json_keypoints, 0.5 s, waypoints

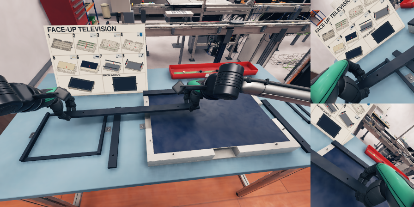R 469 -179 76, 5 0 -100, 100 -1 5, 21, tips 15 29 124, 24 64 125, 6 65 125, -10 42 56, -22 42 51. L 471 253 74, 5 -1 -100, -100 0 -5, 21, tips 15 -28 124, 24 -64 125, 6 -64 125, -11 -42 56, -22 -42 51. Base. Head -6 40. Camera 132 -9 445, 69 -8 -72, -10 -99 1
{"right": {"points": [462.3, -178.6, 195.5, 448.3, -178.6, 74.6, 489.2, -178.9, 76.8], "thumb": [15.0, 28.6, 123.9], "index": [23.9, 64.5, 125.2], "middle": [5.9, 64.7, 124.9], "ring": [-10.5, 42.4, 56.1], "little": [-22.0, 41.9, 51.2]}, "left": {"points": [464.9, 253.7, 194.3, 450.4, 252.6, 73.4, 491.4, 252.8, 75.4], "thumb": [15.4, -28.1, 124.1], "index": [23.9, -64.1, 125.3], "middle": [6.2, -64.2, 125.3], "ring": [-10.5, -42.2, 56.2], "little": [-22.1, -41.9, 51.1]}, "base": [0.0, 0.0, 0.000], "head": [-0.106, 0.694]}

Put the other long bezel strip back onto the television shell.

{"right": {"points": [405.6, -343.8, 195.3, 398.9, -344.0, 74.7, 425.0, -344.3, 76.1], "thumb": [16.7, 44.1, 119.6], "index": [22.8, 56.8, 123.0], "middle": [5.5, 57.2, 122.0], "ring": [-10.7, 42.7, 55.9], "little": [-21.4, 41.4, 52.0]}, "left": {"points": [408.0, 88.9, 195.0, 400.9, 88.0, 74.5, 427.4, 88.0, 75.9], "thumb": [16.3, -43.6, 119.9], "index": [22.7, -56.3, 123.1], "middle": [5.4, -55.8, 122.3], "ring": [-10.7, -42.4, 55.9], "little": [-21.5, -41.2, 50.7]}, "base": [-0.1, 0.1, 0.000], "head": [-0.104, 0.691]}
